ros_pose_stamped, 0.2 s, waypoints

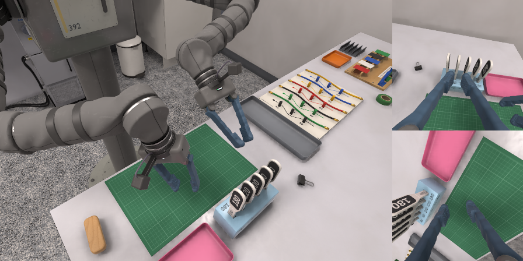R 652 -50 126, 26 22 -94, -72 -60 -34, 38. L 678 116 205, 84 -1 -54, -2 -100 0, 16. Camera 873 -235 650, -49 46 -74, 65 76 5
right_pose: {position: {x: 0.6517, y: -0.0496, z: 0.1257}, orientation: {x: -0.892, y: 0.418, z: -0.074, w: 0.156}}
right_gripper: {position: 0.0377}
left_pose: {position: {x: 0.6784, y: 0.1156, z: 0.2055}, orientation: {x: 0.878, y: -0.007, z: 0.478, w: 0.005}}
left_gripper: {position: 0.0157}

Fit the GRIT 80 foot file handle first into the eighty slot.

right_pose: {position: {x: 0.6518, y: -0.0495, z: 0.1258}, orientation: {x: -0.892, y: 0.418, z: -0.074, w: 0.156}}
left_pose: {position: {x: 0.6749, y: 0.1155, z: 0.2085}, orientation: {x: 0.880, y: -0.005, z: 0.475, w: 0.007}}
left_gripper: {position: 0.0557}
